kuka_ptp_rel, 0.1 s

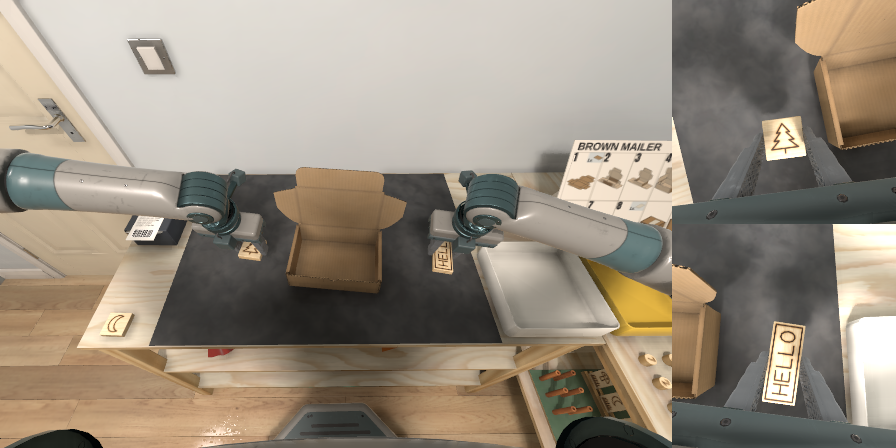R joints 50 52 -65 130 51 -96 80, 508 -267 127, 26 -5 -96, -20 -98 0, 44. L joints 85 45 -110 126 57 -70 79, 529 198 122, 26 -4 -96, -16 -99 0, 54. Torso joints 802. Base. Head -1 52. Camera 131 -1 719, 62 -1 -79, -2 -100 0

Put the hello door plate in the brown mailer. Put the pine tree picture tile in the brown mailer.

R: PTP_REL {A1 -0.04, A2 -0.23, A3 -0.15, A4 0.64, A5 -0.05, A6 -0.30, A7 0.06}
R: GRIP(34.2)
L: PTP_REL {A1 -0.73, A2 -3.35, A3 0.87, A4 -1.54, A5 0.03, A6 -1.14, A7 2.12}
L: GRIP(43.9)
